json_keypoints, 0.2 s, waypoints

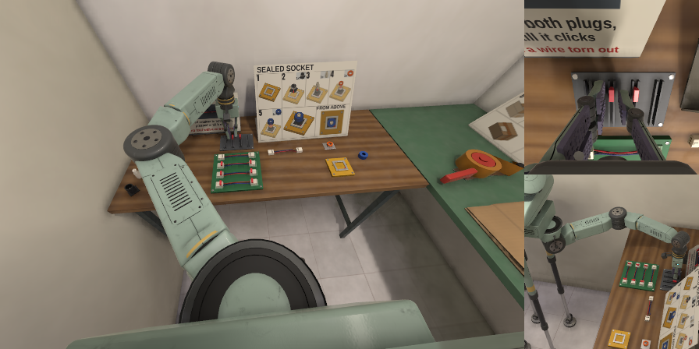R 861 69 819, -1 -1 -100, 0 -100 1, 17. Base. Camera 230 -7 1326, 60 -6 -79, -9 -100 0
{"arm": {"points": [862.2, 69.3, 938.9, 861.3, 87.4, 818.8, 861.3, 49.9, 819.1]}, "base": [0.0, 0.0, 0.000]}

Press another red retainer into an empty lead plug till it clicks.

{"arm": {"points": [860.9, 68.3, 932.9, 861.2, 87.4, 813.0, 861.3, 49.9, 812.9]}, "base": [0.2, 0.3, 0.000]}
